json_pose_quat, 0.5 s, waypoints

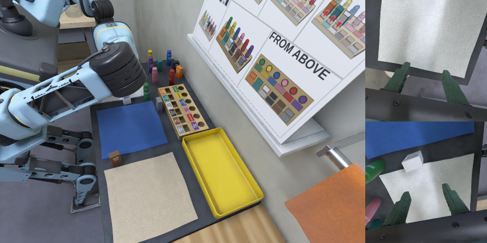R 388 32 898, 0 14 -99, -100 1 0, 60. L 387 232 894, -1 -15 -99, -100 0 1, 60. Base. Camera 368 -679 1440, 29 58 -77, 93 -35 9
{"right": {"position": [0.388, 0.032, 0.898], "rotation": [0.050, -0.703, 0.707, 0.048], "gripper": 0.060}, "left": {"position": [0.387, 0.232, 0.894], "rotation": [0.054, 0.704, -0.707, 0.049], "gripper": 0.060}, "base": [0.000, 0.000, 0.000]}

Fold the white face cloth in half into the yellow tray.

{"right": {"position": [0.388, 0.031, 0.820], "rotation": [0.054, -0.704, 0.707, 0.051]}, "left": {"position": [0.386, 0.232, 0.818], "rotation": [0.058, 0.707, -0.704, 0.048]}}
